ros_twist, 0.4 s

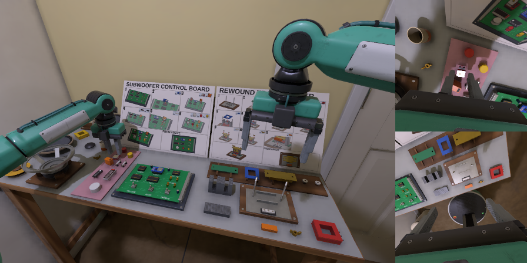R 501 8 246, 0 0 -100, 0 -100 0, 110. L 560 572 45, 0 0 -100, 27 -96 0, 29. Base. Camera 138 37 479, 80 33 -50, 38 -92 0

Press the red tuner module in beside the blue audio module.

right_twist: {linear: {x: 0.000, y: 0.000, z: 0.000}, angular: {x: 0.00, y: 0.00, z: 0.00}}
right_gripper: {position: 0.110}
left_twist: {linear: {x: 0.003, y: 0.001, z: -0.040}, angular: {x: 0.00, y: 0.00, z: 0.00}}
left_gripper: {position: 0.029}
cmd_vel: {linear: {x: 0.000, y: 0.000}, angular: {z: 0.000}}
